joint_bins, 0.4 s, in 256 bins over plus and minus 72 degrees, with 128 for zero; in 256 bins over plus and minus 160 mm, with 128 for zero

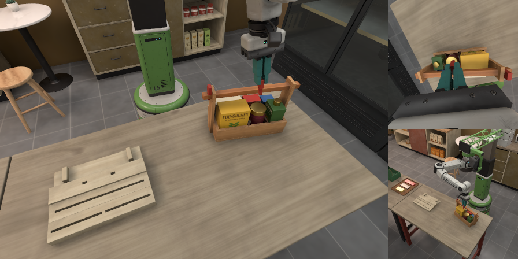R joints 19 98 -98 115 -98 73 99, 675 261 234, 18 13 -98, -1 -99 -13, 9. Torso joints 499. Base. Camera 1107 -31 571, -64 15 -75, 23 97 -1

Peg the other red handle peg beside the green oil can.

98 127 129 96 148 142 126 1 128 128 128 128
